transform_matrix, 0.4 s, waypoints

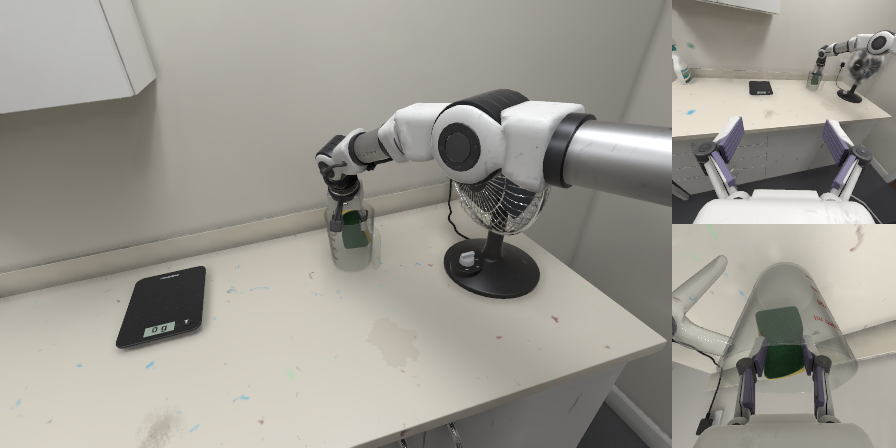R 716 -588 108, 11 -36 -93, 95 30 -1, 44. L 546 280 338, 49 -86 -16, -86 -51 9, 96. Camera 364 29 562, 46 -71 -54, -86 -50 -8
right matrix: -0.284 0.953 0.107 0.716 0.884 0.303 -0.356 -0.588 -0.371 -0.007 -0.929 0.108; gripper: 0.044
left matrix: 0.162 -0.857 0.490 0.546 -0.092 -0.507 -0.857 0.280 0.982 0.094 -0.161 0.338; gripper: 0.096

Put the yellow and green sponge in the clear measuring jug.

right matrix: -0.286 0.952 0.111 0.718 0.883 0.307 -0.356 -0.590 -0.372 -0.004 -0.928 0.096; gripper: 0.068
left matrix: 0.161 -0.857 0.489 0.546 -0.092 -0.507 -0.857 0.280 0.983 0.093 -0.161 0.338
